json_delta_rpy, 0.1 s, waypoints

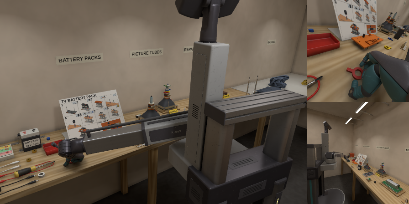R 460 656 799, 31 26 -92, 63 -78 -1, 25, tips 16 17 106, 16 79 105, 7 36 87, -8 32 78, -18 32 70. Base. Camera -747 727 1603, 84 -41 -35, -43 -90 2

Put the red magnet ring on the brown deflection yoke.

{"arm": {"position": {"x": -0.5, "y": -0.4, "z": -3.2}, "rotation": {"roll": -0.1, "pitch": 0.0, "yaw": -0.3}, "grip": 0.24, "thumb": {"thumb_x": 0.9, "thumb_y": 2.2, "thumb_z": -1.1}, "index": {"index_x": 0.1, "index_y": -2.0, "index_z": 0.0}, "middle": {"middle_x": 0.2, "middle_y": 0.0, "middle_z": -1.0}, "ring": {"ring_x": 0.0, "ring_y": -0.4, "ring_z": -1.0}, "little": {"little_x": 0.3, "little_y": 0.1, "little_z": 0.1}}, "base": {"forward": -0.1, "left": 0.0, "turn_left": 0.0}}
